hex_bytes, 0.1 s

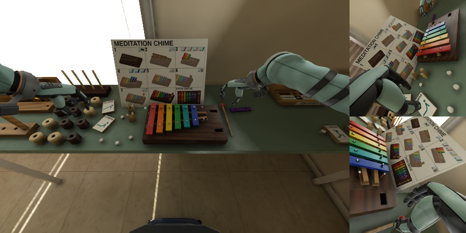R 227 351 386, -1 100 -1, -65 1 76, 35, tips 13 16 104, 17 63 105, 3 64 105. L -301 284 265, 0 100 0, -58 0 -82, 17, tips 12 -19 105, 12 -60 106, 5 -37 62. Base. Head 0 34. Camera 1234, 0 77 64, 100 0 0

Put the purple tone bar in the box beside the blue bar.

7617D38267FA7F08E68FA800800800800800800800800800800800800800800800CA5800800800800800800800800800800800800800800
